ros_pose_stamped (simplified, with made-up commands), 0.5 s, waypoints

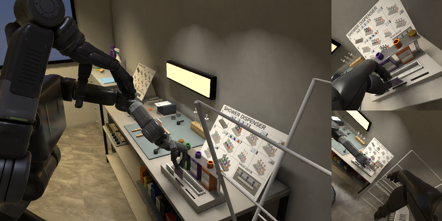R 323 -345 547, 0 0 -100, 89 45 0, 96, tips 15 -12 123, 21 106 124, 4 106 125, -13 107 122, -28 104 102. L 552 -36 123, 2 2 -100, -89 -46 -3, 0, tips 15 -38 124, 24 -53 126, 6 -55 125, -10 -42 56, -22 -41 51. Base. Camera 410 -915 736, 10 92 -37, 99 -11 -2
right_pose: {position: {x: 0.3226, y: -0.3449, z: 0.5475}, orientation: {x: -0.525, y: -0.851, z: 0.000, w: 0.001}}
right_gripper: {position: 0.0960}
right_thumb: {thumb_x: 0.0150, thumb_y: -0.0121, thumb_z: 0.1231}
right_index: {index_x: 0.0211, index_y: 0.1057, index_z: 0.1242}
right_middle: {middle_x: 0.0040, middle_y: 0.1063, middle_z: 0.1253}
right_ring: {ring_x: -0.0125, ring_y: 0.1067, ring_z: 0.1216}
right_little: {little_x: -0.0281, little_y: 0.1044, little_z: 0.1022}
left_pose: {position: {x: 0.5524, y: -0.0356, z: 0.1233}, orientation: {x: -0.854, y: 0.519, z: -0.006, w: 0.013}}
left_gripper: {position: 0.0004}
left_thumb: {thumb_x: 0.0146, thumb_y: -0.0384, thumb_z: 0.1245}
left_index: {index_x: 0.0240, index_y: -0.0528, index_z: 0.1259}
left_middle: {middle_x: 0.0062, middle_y: -0.0548, middle_z: 0.1250}
left_ring: {ring_x: -0.0100, ring_y: -0.0423, ring_z: 0.0561}
left_little: {little_x: -0.0217, little_y: -0.0414, little_z: 0.0513}
base: {forward: 0.0000, left: 0.0000, turn_left: 0.000}

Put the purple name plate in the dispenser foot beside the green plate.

right_pose: {position: {x: 0.3226, y: -0.3442, z: 0.5475}, orientation: {x: -0.525, y: -0.851, z: 0.000, w: -0.002}}
right_thumb: {thumb_x: 0.0149, thumb_y: -0.0120, thumb_z: 0.1231}
left_pose: {position: {x: 0.5539, y: -0.0398, z: 0.0993}, orientation: {x: -0.854, y: 0.520, z: -0.009, w: 0.014}}
left_gripper: {position: 0.0002}
left_thumb: {thumb_x: 0.0179, thumb_y: -0.0510, thumb_z: 0.1204}
left_index: {index_x: 0.0225, index_y: -0.0459, index_z: 0.1236}
left_middle: {middle_x: 0.0057, middle_y: -0.0491, middle_z: 0.1222}
left_ring: {ring_x: -0.0100, ring_y: -0.0429, ring_z: 0.0559}
left_little: {little_x: -0.0211, little_y: -0.0405, little_z: 0.0520}
